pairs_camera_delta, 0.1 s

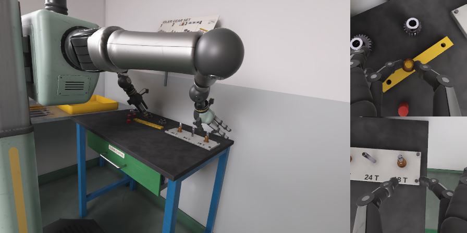R 154 65 867, 26 67 69, 85 18 -50, 38, tips 0 -29 145, 23 100 132, 0 27 146, -23 102 129. L -189 -23 1158, 45 76 47, 34 34 -88, 15, tips 0 17 145, 23 -77 145, 0 -16 146, -23 -79 145. Base. Camera 1153, 11 -96 -25

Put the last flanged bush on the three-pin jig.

R: grip=+1 thumb thumb_x=+0 thumb_y=+0 thumb_z=+0 index index_x=+0 index_y=+4 index_z=-4 middle middle_x=+0 middle_y=+0 middle_z=+0 ring ring_x=+0 ring_y=+0 ring_z=+1 | L: position x=+23 y=+7 z=-18 rotation rx=-0.2 ry=+1.4 rz=+0.4 grip=-15 thumb thumb_x=+0 thumb_y=-6 thumb_z=-2 index index_x=+0 index_y=-1 index_z=+0 middle middle_x=+0 middle_y=+10 middle_z=-4 ring ring_x=+0 ring_y=+0 ring_z=+0 | base forward=+0 left=+0 turn_left=+0.0
